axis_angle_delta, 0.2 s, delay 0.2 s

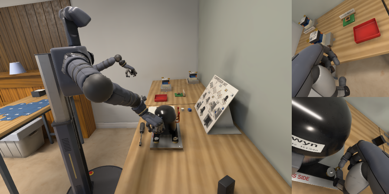R 415 -342 74, 0 0 -100, 83 -55 0, 0, tips 18 34 107, 19 54 108, 6 44 64, -10 43 57, -22 41 52. L 430 480 232, 0 0 -100, -100 0 0, 17, tips 17 -24 107, 17 -70 108, 6 -43 74, -10 -40 66, -21 -39 59. Base. Camera 219 -1053 538, 20 92 -32, 97 -24 -8

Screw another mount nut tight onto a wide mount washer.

right position: 0.0 0.0 -0.4; rotation: -0.13 -0.10 -0.99 0.3; thumb: 0.0 0.3 -0.2; index: 0.1 -0.5 -0.3; middle: 0.0 0.0 0.0; ring: 0.0 0.0 0.0; little: 0.0 0.0 0.0
left position: 0.0 0.0 0.0; thumb: 0.0 0.0 0.0; index: 0.0 0.0 0.0; middle: 0.0 0.0 0.0; ring: 0.0 0.0 0.0; little: 0.0 0.0 0.0
base: 0.0 0.0 0.0
